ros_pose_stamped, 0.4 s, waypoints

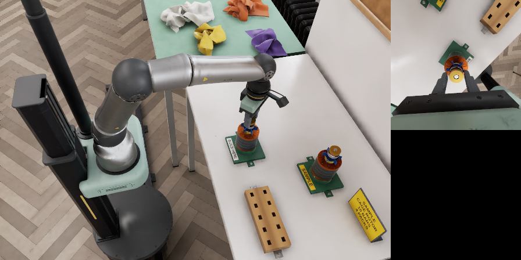R 509 -89 170, 0 0 -100, -75 -66 0, 40. Base. Camera 176 -701 976, 14 60 -79, 97 -23 0
pose: {position: {x: 0.5087, y: -0.0895, z: 0.1700}, orientation: {x: 0.911, y: -0.413, z: -0.001, w: 0.001}}
gripper: {position: 0.0401}
base: {forward: 0.0000, left: 0.0000, turn_left: 0.000}

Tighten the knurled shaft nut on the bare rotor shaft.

pose: {position: {x: 0.5083, y: -0.0897, z: 0.1702}, orientation: {x: 0.917, y: -0.400, z: -0.001, w: 0.001}}
gripper: {position: 0.0001}
base: {forward: 0.0000, left: 0.0001, turn_left: 0.000}
